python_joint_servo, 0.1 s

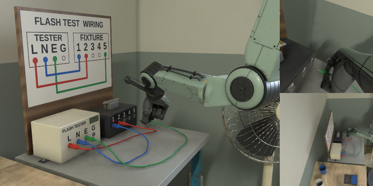R joints -20 11 84 -31 -68 79, 657 123 901, 23 20 -95, 66 -75 0, 0, tips 22 42 128, 25 67 131, 8 54 76, -14 51 68. Torso joints 797. Base. Camera -323 498 1234, 93 -32 -20, -33 -94 0
arm.servo_j([-0.353, 0.193, 1.469, -0.541, -1.191, 1.386])
arm.gripper.move(0.000)
arm.move_thumb(0.022, 0.042, 0.128)
arm.move_index(0.025, 0.067, 0.131)
arm.move_middle(0.008, 0.054, 0.076)
arm.move_ring(-0.014, 0.051, 0.068)
torso.move(0.797)
base.move(0.000, 0.000, 0.000)

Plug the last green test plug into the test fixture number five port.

arm.servo_j([-0.388, 0.223, 1.489, -0.583, -1.308, 1.465])
arm.move_thumb(0.023, 0.052, 0.123)
arm.move_index(0.027, 0.056, 0.125)
arm.move_middle(0.008, 0.053, 0.076)
